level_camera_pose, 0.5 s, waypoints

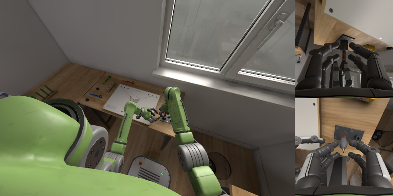R 142 697 353, 0 100 0, 99 0 -13, 24, tips 18 -20 146, 18 20 146, -18 20 146, -18 -20 146. L 68 732 357, 70 71 12, -17 0 99, 24, tips 18 20 147, 18 -20 147, -18 -20 147, -18 20 147. Base. Camera 807, 0 81 59, 100 0 0
R535674338500600500599500487024t500500500i500500500m500500500r500500500 L517683339570571512483500599024t500500500i500500500m500500500r500500500 B500500500

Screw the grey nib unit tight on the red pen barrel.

R538674339500600500593500536015t500505500i500496500m500494500r500506500 Lr500499500
